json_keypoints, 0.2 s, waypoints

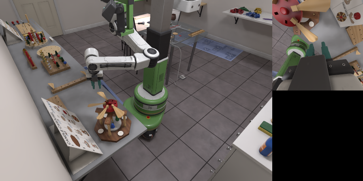R 637 197 1053, -1 -8 -100, 87 -50 3, 28. Base. Camera 952 977 1718, -48 -58 -66, -78 63 1
{"arm": {"points": [638.0, 205.9, 1172.4, 616.4, 208.7, 1052.0, 657.6, 185.1, 1053.4]}, "base": [0.0, 0.0, 0.000]}

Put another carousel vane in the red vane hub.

{"arm": {"points": [639.7, 141.6, 1164.9, 619.9, 150.3, 1044.5, 652.7, 115.9, 1046.0]}, "base": [0.0, 0.1, 0.000]}
